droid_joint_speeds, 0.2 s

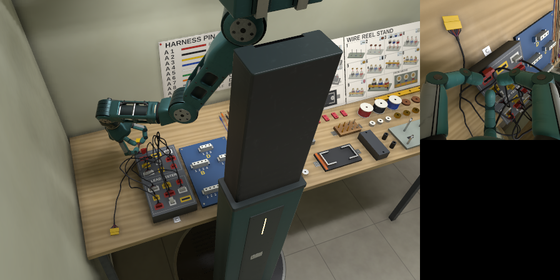R joints -60 21 63 -24 -78 -155, 304 277 869, -16 -48 -86, -81 -43 40, 26, tips 0 -22 137, 18 11 136, -18 11 137. Torso joints 828. Base. Camera -630 386 1924, 61 -26 -75, -38 -93 2

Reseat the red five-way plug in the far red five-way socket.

[0.04, -0.06, -0.09, -0.01, 0.16, 0.02, 0.82, 0.000, 0.000, 0.000, 0.000, 0.000, 0.000, 0.000, 0.000, 0.000, 0.000, 0.000, 0.000, 0.00]
